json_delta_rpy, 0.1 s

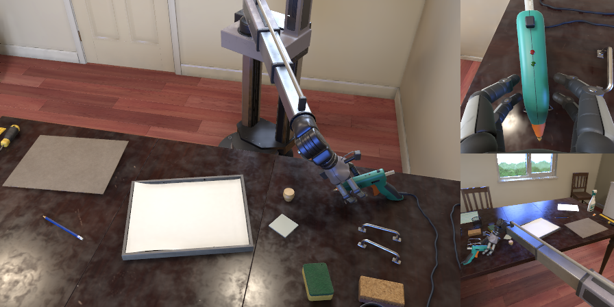R 655 855 44, -40 55 -74, 81 59 0, 55, tips 18 -36 146, 18 35 147, -18 35 146, -18 -35 147. Camera 1645 1137 1025, -59 -47 -66, -63 78 -1

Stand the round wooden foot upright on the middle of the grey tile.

{"arm": {"position": {"x": 8.1, "y": -11.5, "z": 12.1}, "rotation": {"roll": 2.9, "pitch": 2.1, "yaw": 0.1}, "grip": 0.50}}
